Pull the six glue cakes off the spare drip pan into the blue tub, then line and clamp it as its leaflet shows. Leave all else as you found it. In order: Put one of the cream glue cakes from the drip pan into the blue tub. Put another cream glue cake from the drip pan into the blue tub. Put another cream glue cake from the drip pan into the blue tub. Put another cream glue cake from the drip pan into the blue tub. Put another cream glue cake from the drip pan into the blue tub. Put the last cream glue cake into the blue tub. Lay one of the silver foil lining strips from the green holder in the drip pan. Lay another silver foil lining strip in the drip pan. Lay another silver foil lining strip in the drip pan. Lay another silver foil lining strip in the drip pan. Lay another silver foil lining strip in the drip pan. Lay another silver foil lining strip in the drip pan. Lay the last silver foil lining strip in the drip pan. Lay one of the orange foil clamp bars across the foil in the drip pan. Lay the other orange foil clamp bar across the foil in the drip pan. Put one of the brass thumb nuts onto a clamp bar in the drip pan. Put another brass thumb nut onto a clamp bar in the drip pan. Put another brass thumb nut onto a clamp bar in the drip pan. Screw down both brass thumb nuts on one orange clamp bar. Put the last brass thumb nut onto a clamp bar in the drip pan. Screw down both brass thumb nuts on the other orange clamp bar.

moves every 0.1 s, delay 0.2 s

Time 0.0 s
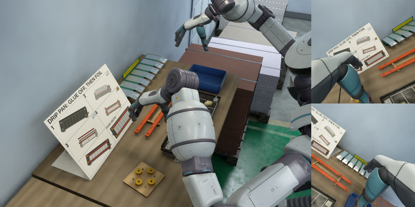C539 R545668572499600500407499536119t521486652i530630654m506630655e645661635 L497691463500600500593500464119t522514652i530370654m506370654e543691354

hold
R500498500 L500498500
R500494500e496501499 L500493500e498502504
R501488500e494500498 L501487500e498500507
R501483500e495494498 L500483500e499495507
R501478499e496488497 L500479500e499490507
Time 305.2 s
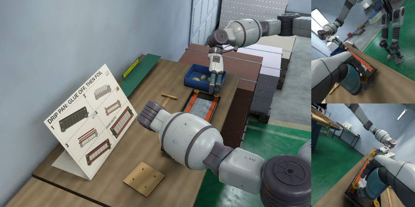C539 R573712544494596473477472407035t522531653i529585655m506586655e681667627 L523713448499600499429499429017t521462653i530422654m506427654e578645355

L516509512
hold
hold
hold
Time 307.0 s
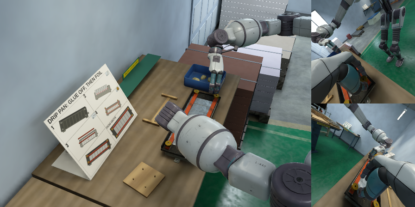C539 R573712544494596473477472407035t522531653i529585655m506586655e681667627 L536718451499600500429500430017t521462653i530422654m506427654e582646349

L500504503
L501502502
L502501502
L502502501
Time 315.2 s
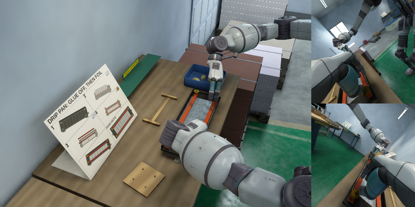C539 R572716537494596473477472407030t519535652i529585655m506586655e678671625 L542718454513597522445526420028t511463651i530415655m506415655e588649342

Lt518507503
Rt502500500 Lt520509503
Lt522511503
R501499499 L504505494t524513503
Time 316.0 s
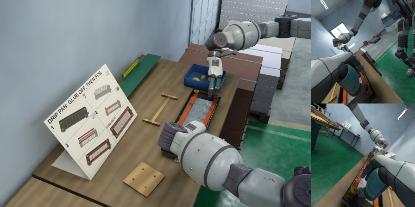C539 R572714539494596473477472407034t521531653i529585655m506586655e678669625 L541718455514596524445527421027t515462651i530415655m506415655e588650343

Lt529518502
R506504503 L499506492t529518502
R517513511 L489507493t529519502
R521515508 L486502498t528521502
R516508494 L491493507t523525502
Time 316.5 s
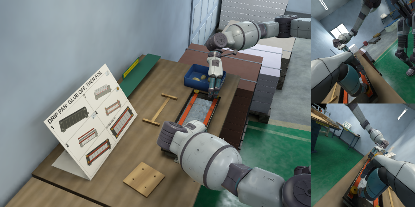C539 R573715540494596473477472407034t521531653i529585655m506586655e679669626 L540718455514596524445528421027t518463651i530415655m506415655e587650343

R508502480 L502495513t518525502e494496506
R502498477t501500500 L515507516t509516500
R496500479t500505500e489501496 L521515508t498501501
R488502484t498507499e484501494 L522517491t494492501
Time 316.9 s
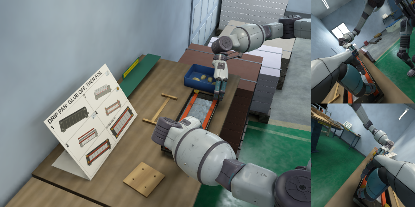C539 R579719538494596473477473407039t522526654i529585655m506586655e684671627 L537716459515596523446527420046t544482653i530415655m506415655e584650347

R481501491t497506499 L512516479t492490501
R479500498t496504499 L499515475t495492500
R482495508t494500500 L488513480t499495500
R489487520t494497500 L480510491t498502501
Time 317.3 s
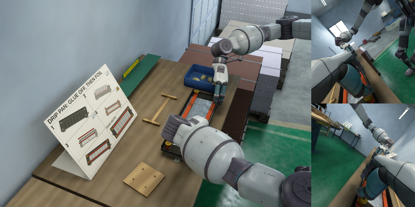C539 R577719532494596473477472407032t526533653i529585655m506586655e679671625 L544717458513597520445524420041t531476654i530415655m506415655e587649344

R501490527t495495501 L480503505t495508502
R514507527t498495501e522497510 L487494518t492512503
R519515514t501497501e522500508 L501496523t490511502e491500510
R516511496t504492502 L514508522t493505500e497501504
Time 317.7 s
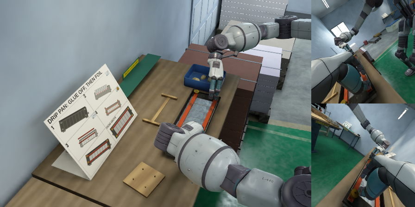C539 R573715538493596473477473407031t519534653i529585655m506586655e679670625 L538718453515596522446527420028t531464653i530415655m506415655e586650345

R511508482t506485503 L520513509t496499499
R505509477t507484503 L521514491t497495499
R498510479t509485503 L512514480t500493499
R491512482t512488503 L499512477t506495500
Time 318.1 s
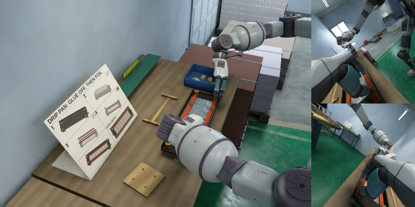C539 R579717539492596474477473407026t515539651i529585655m506586655e684669627 L541717461514597521446525420040t520476654i530415655m506415655e584650347

R486513487t513491503 L488511482t510499501
R483513494t513494503 L478509492t511504502
R485509504t510496502e493505496 L478502504t510509503e489502512
R491501515t505498501e503500502 L486493516t505513504
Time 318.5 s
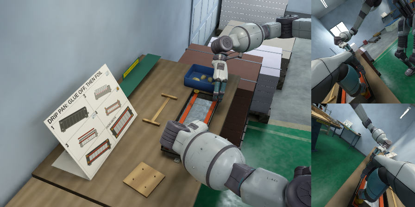C539 R576716533493597476477475406038t520527653i529585655m506586655e679670625 L542718454514597522446526420025t516460651i530415655m506415655e588650343

R501501523t500497501e515500505 L499494521t499515503
R515510525e526502508 L515506522t497510502
R522515514t496497501 L522512510t496504500
R519514495t495494501 L523514492t495499500
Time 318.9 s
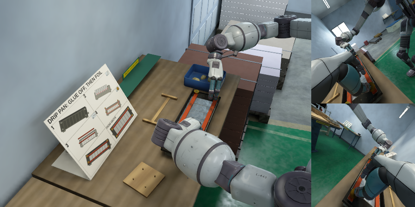C539 R572715538494596474477474406037t531528654i529585655m506586655e678669626 L537717458516596522447527420035t527470654i530415655m506415655e584650347

R509511483t497487502 L513515481t501494500
R499503479t496500499 L499514476t508493500
R494500480t497504499 L488512480t513496501
R489500484t497507498 L481510490t514503502
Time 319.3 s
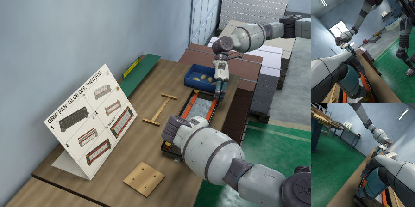C539 R580719538493596473477473407038t524527655i529585655m506586655e684671627 L544717458513597521445525420037t511472653i530415655m506415655e587649343

R483500490t496507498 L481503503t512510503
R479500498t494506498e484499494 L488494514t508514503e489499513
R482495509t493502499 L500495520t502515503
R490487521t493498500 L514507522t497507501
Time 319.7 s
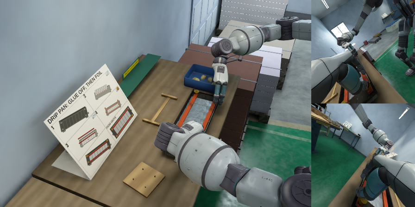C539 R577719532494596473477473407034t526532653i529585655m506586655e679672625 L538718455515596523446527420024t526460652i530415655m506415655e586651345

R504491526t498497501 L522514510t494500500
R517506525t501497501 L523514492t493494499
R521516512t502498501 L515515481t498488499
R515512495t504495502e512501504 L501514478t507487499
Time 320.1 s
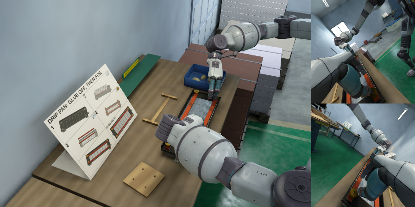C539 R572715538493596473477472407032t519533652i529585655m506586655e679670625 L541717461514597521446525420044t522480654i530415655m506415655e585650347

R508509482t504488503e501501500 L489511483t513490500
R503509478t506485504e495504497 L480509492t515496501
R498509479t506484504e490507495 L480502496t515504502
R491510482t507485503e486508493 L486494494t511510503e496497503
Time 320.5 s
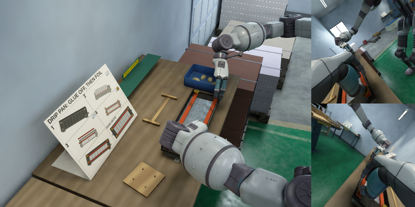C539 R579717539493596474477473407025t518540651i529585655m506586655e684669628 L541719454513597522445526420026t512461651i530415655m506415655e588650343

R486505491t508486503e486505493 L489491493t507514503
R484496503t507488502e490500496 L489493499t501510502
R487490519e499496500 L492498503t495504501
R496497532t498492501e510497504 Lt494501500
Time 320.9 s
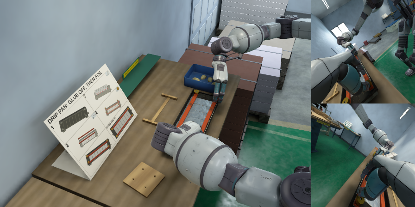C539 R576717532494596474477474406034t524531653i529585655m506586655e679670625 L536717452515596523446527420030t528465653i530415655m506415655e586649345

R503503529t496505499 Lt495499500
R504503514t495508499
Rt496508499 Lt499500500
hold
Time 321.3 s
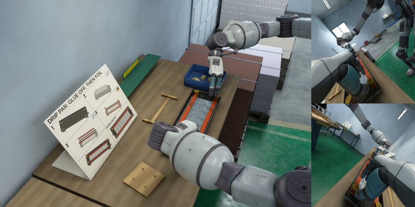C539 R574715543494596473477472407043t525522655i529585655m506586655e681669627 L533716453515596523446527420034t523469653i530415655m506415655e585649346

hold
hold
R501501501
R501502501 L501501501
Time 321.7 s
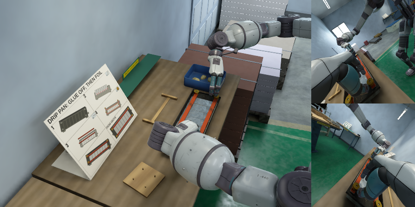C539 R574715543494596473477472407035t521530654i529585655m506586655e681669627 L533716453515596523447527420034t522469654i530415655m506415655e585649346

R500502501
hold
hold
hold
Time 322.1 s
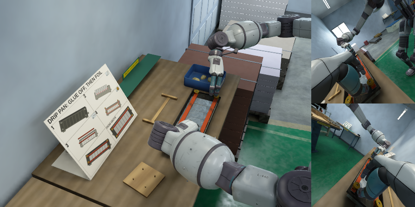C539 R574715544494596473477472407035t521530654i529585655m506586655e682669627 L534716453515596523446527420034t522469654i530415655m506415655e585649346

R509509499 L506498511
R517515496 L512497521
R516512490 L519507524
R509504484 L522517518
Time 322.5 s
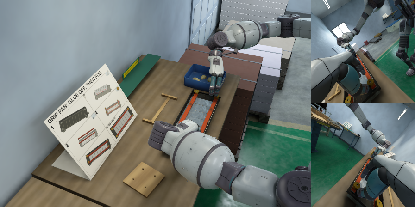C539 R575717544494596473477473407035t521530654i529585655m506586655e683669627 L534716455515596523447528420034t522469654i530415655m506415655e585649346

R503501480e495500499 L520515500
R499501479e491500497 L515508482
R492501481t499504499e487502494 L503502474
R486501484t499510498e483505492 L491502475t501506501
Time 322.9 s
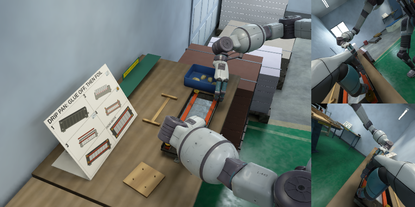C539 R580720538494596473477472407038t522527654i529585655m506586655e685671627 L543720462515596522446527420032t521467653i530415655m506415655e585652346

R481502490t497517498e483505492 L479502485t500510501
R478501498t494523497 L473500496t497512502
R482492513t490515497 L478493511t492512502
R492487525t489506498 L490490522t490510501
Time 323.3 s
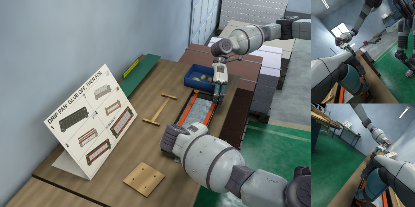C539 R577720533494596474476473407041t531524654i529585655m506586655e679671625 L542720453515596523446527420027t528462652i530415655m506415655e588650343

R509498528t497496501 L508499525t491504500e493500508
R521512522t500493502 L521510519t498498499e499501501
R521512503t502492502 L522510500t502495500e507500491
R514509486t504485504 L517507482t506494500e514497483
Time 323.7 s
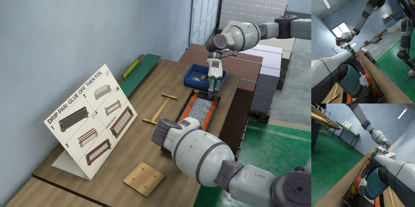C539 R573717540494596473477472407026t519539651i529585655m506586655e680670626 L538718460516596523447528420040t519475654i530415655m506415655e584651347

R506508478t506481505 L503503473t508498501
R501510477t507480505 L489502475t506503501
R495512481t509482504e488505494 L479502485t504509502
R489513485t511483503 L474501498t501513502
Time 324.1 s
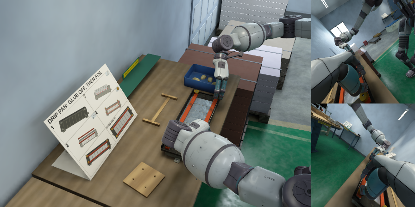C539 R579717538492596474477473407026t516539651i529585655m506586655e684670627 L545720456515596523446527420026t520461652i530415655m506415655e588650343

R484514492t511486502 L478494511t495517503
R482513499t510488502 L487489520t490520503
R487506511t505491502 L501499522t487519503
R495500522 L516512518t494503500
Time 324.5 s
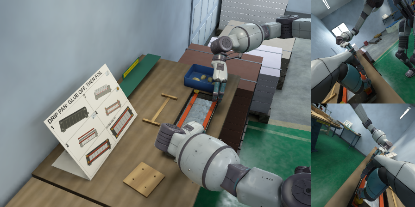C539 R575716533493597475477474406037t523528653i529585655m506586655e678670625 L539719455516596523447528420025t536461652i530415655m506415655e586651346

R509506525 L521514501t495496500e507499491
R520516521t496495500e526503509 L520515487t497489499
R518513504t495502499e519502506 L509515480t504486499
R510503488t493508499e507500502 L496513479t513486500
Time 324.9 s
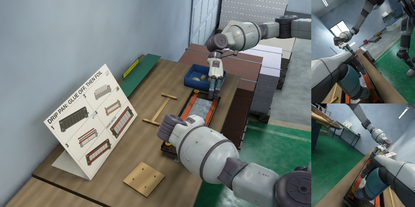C539 R574717540494596474477473406044t529522655i529585655m506586655e680670626 L542717460513597520446524419046t516481654i530415655m506415655e585649346

R503500478t495509499e497501498 L484510486t514492501
R499500478t497507499e492502496 L479506493t514499502
R492501482e487503495 L483498495t513507503
R486501486t499511498e483504493 L489491493t508513503
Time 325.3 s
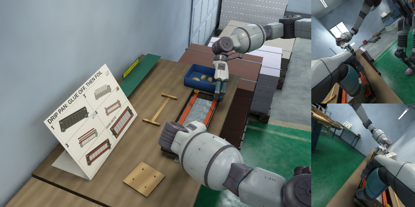C539 R580720538493596473477472407040t522526654i529585655m506586655e685671627 L540719454514597522445526420023t515459650i530415655m506415655e587649343

R481500493t495510498e484503493 L491492495t504513503
R480497502t493507498 L491497501t497506501
R484490514 Lt494502500
R493487525t490502499
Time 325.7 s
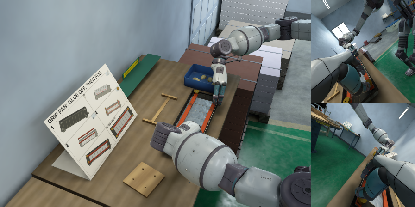C539 R576720532494596473476473407037t531528654i529585655m506586655e679672625 L535716452515596523446527420032t528467653i530415655m506415655e586649345

R509499527t493496501 L500501501
R521512521t499496501
R520512504t503495502e517501505 Lt499500500
R514510488t507488503e507500502
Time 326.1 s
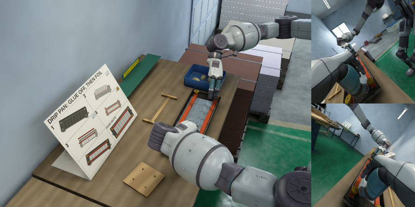C539 R573717540494596473477472407029t518536652i529585655m506586655e680670626 L533717453515596523447528420034t522469653i530415655m506415655e585649346

R507509479t509485504
R503511476t512487504
R497514478t516492503
R491514482t519498502
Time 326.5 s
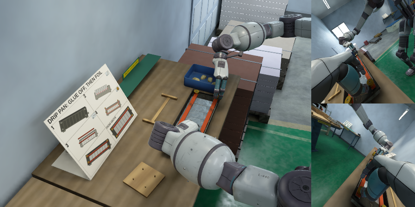C539 R579717539492596474477473406033t511533651i529585655m506586655e684669627 L534716453515596523446527420034t521469653i530415655m506415655e585649346

R486506493t520504501
R486498506t518511501
R493499520t513514500e507502502
R501501531t498508499e515498506
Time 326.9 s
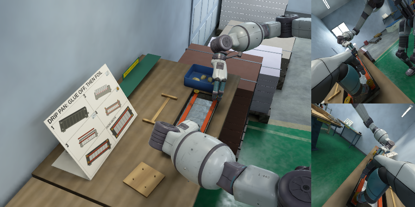C539 R575715535493597477477476405048t521517654i529585655m506586655e678669626 L534717453515596523446527420034t521469653i530415655m506415655e585650346

R505502522t491504499
R502501508t490501499
hold
hold
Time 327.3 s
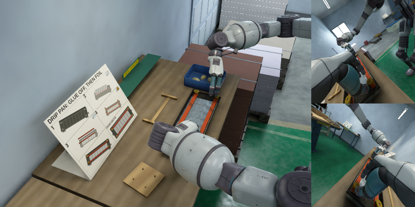C539 R574716544494596473477473407034t528531654i529585655m506586655e682669627 L534716453515596523446527420034t521469653i530415655m506415655e585650346

Rt499500500
Rt499500500
R503489501t499496500i500503500m500503500 L502488499t500503500i500497500m500497500
R505469501t500493500i500507500m500507500 L503469496t500507500i500494500m500493500
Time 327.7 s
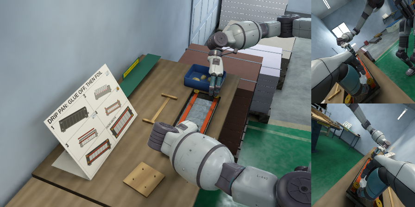C539 R573716544494596473477472407034t522531653i529585655m506586655e682669627 L533717453515596523447528420034t521469653i530415655m506415655e585649346

R514458503t500493500i500507500m500507500e511480510 L507458487t500508500i500493500m500492500
R528461507t500495500e524479514 L514461474
R537466510e533481515 L519466466
R540467510e537482514 L520467464
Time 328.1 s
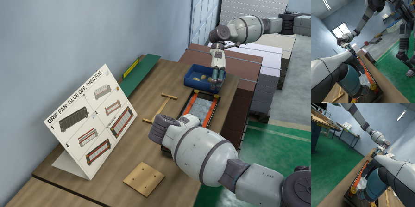C539 R576705545493596473477472407046t521525653i530591655m506592655e684664629 L535705451515596523446527420045t521475654i530409655m506409655e587646342

R540467511e538481512 L521468463
R540468511e538481510 L520468463
R531476509 L515475472
R515489504 L507489487
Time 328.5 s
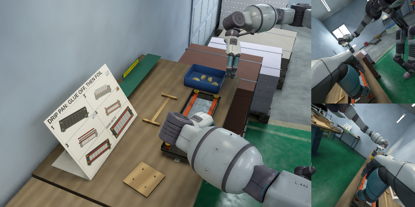C539 R593690549493596474477473407050t521523653i530593655m506593655e699656635 L543691435514596523447527420050t521477653i530407655m506407655e599638330

R502499501 L501500497
hold
hold
L500500500
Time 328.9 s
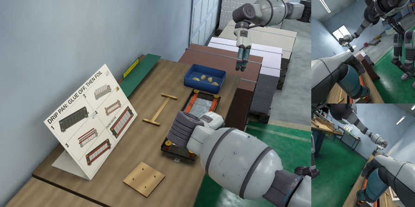C539 R602683551493596473477473407050t521523653i530593655m506593655e707652637 L548684427515596523446527420050t521477653i530407655m506407655e606635325

hold
R502499499 L501499499
R501500499 L500499499
hold
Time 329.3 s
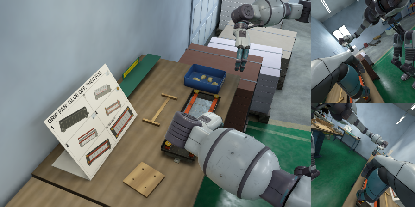C539 R601683551493596473477472407050t521523653i530593655m506593655e707652637 L547684428515596523446528420050t521477653i530407655m506407655e605636325

R500500500
hold
hold
hold
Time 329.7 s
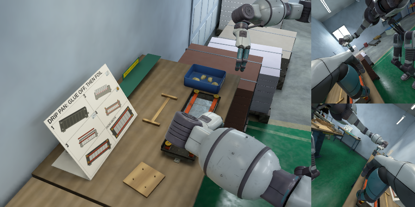C539 R602683551494596473477472407050t521523653i530593655m506593655e707652637 L547684427515596523446528420050t521477653i530407655m506407655e605635325

hold
hold
hold
hold
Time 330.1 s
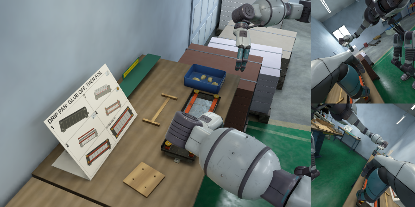C539 R602683551494596473477472407050t521523653i530593655m506593655e707652637 L547684427515596523446528420050t521477653i530407655m506407655e605635325

hold
hold
hold
hold
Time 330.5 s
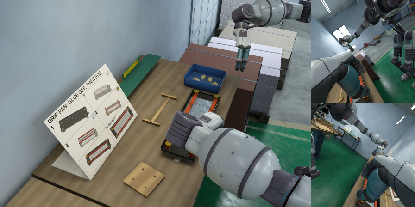C539 R602683551494596473477472407050t521523653i530593655m506593655e707652637 L547684427515596523446528420050t521477653i530407655m506407655e605635325

done
